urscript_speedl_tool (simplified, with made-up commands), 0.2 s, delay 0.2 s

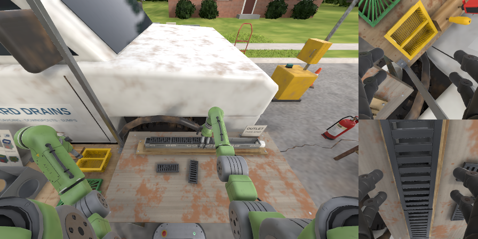R 154 705 496, -23 97 -2, -1 -2 -100, 96, tips 18 -56 147, 18 56 147, -18 57 147, -18 -57 147. L -567 557 324, -33 89 31, -68 -45 57, 96, tips 18 57 147, 18 -55 147, -18 -56 147, -18 57 147. Base. Head 0 45. Camera 1651, 0 71 71, 100 0 0

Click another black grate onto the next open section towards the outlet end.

right: speedl(in_tool([-0.066, 0.041, -0.043, 0.05, -0.08, -0.01]), a=5)
right: rq_move(60)
right: set_thumb([0.000, 0.000, 0.000])
right: set_index([0.000, 0.000, 0.000])
right: set_middle([0.000, 0.000, 0.000])
right: set_ring([0.000, 0.000, 0.000])
left: speedl(in_tool([-0.002, 0.001, 0.001, 0.00, 0.00, 0.00]), a=5)
left: rq_move(60)
left: set_thumb([0.000, 0.000, 0.000])
left: set_index([0.000, 0.000, 0.000])
left: set_middle([0.000, 0.000, 0.000])
left: set_ring([0.000, 0.000, 0.000])
set_base([0.000, 0.000, 0.00])
set_head([0.00, 0.00])
